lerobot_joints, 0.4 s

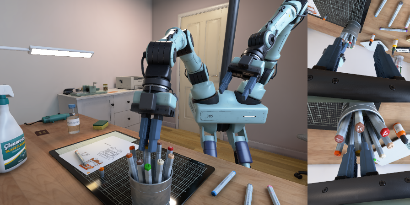R joints 14 46 -3 50 -19 49 9, 567 -408 839, 34 -13 -93, 35 94 0, 12. L joints -35 27 3 108 -34 12 25, 378 -150 941, 40 -53 -74, 62 76 -20, 61. Torso joints 273. Camera 929 -377 1008, -98 -5 -18, -5 100 0
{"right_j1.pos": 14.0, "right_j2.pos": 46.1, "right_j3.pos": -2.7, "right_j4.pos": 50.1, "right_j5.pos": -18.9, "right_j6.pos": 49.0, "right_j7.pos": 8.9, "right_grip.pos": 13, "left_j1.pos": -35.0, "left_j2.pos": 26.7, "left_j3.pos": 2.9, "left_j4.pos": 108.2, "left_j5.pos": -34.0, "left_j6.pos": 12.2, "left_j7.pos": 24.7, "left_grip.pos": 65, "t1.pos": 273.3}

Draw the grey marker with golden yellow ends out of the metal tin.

{"right_j1.pos": 10.3, "right_j2.pos": 34.4, "right_j3.pos": -3.8, "right_j4.pos": 57.3, "right_j5.pos": -20.3, "right_j6.pos": 49.4, "right_j7.pos": 10.6, "right_grip.pos": 0, "left_j1.pos": -18.8, "left_j2.pos": 32.3, "left_j3.pos": 18.5, "left_j4.pos": 109.0, "left_j5.pos": -38.2, "left_j6.pos": 2.6, "left_j7.pos": 10.3, "left_grip.pos": 38, "t1.pos": 273.4}
